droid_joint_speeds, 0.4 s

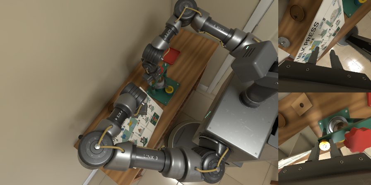R joints 105 4 -109 99 -70 12 16, 488 -34 1060, 0 0 -100, -20 -98 0, 30. L joints 119 30 -111 128 -70 16 -57, 426 200 1131, 0 0 -100, -89 -45 0, 35. Torso joints 840. Base. Camera 191 359 1993, 32 -28 -91, -82 -56 -11

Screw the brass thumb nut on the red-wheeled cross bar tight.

[0.00, 0.00, 0.00, -0.02, -0.01, 0.02, 2.00, 0.79, 0.01, 0.00, 0.00, 0.00, 0.00, 0.01, -0.01, 0.68, -0.003, 0.000, 0.000, 0.000]
